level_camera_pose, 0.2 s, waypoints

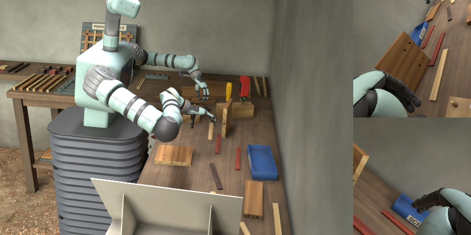R 129 748 1596, 29 93 21, 96 -28 -9, 81, tips 13 -11 103, 18 88 104, 3 90 105. L 144 778 1968, 1 99 -11, -69 9 72, 13, tips 13 -27 104, 17 -52 105, 4 -54 105. Base. Camera 893, 1 41 91, 100 -2 0
R532687649529593521596472491081t500500500i500500500m500500500 L536695742501599489431509572013t500500500i500500500m500500500 B500500500

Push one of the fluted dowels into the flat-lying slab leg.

Ri500501500 L535696747501600493444506582017t500503500i500498500m500499500
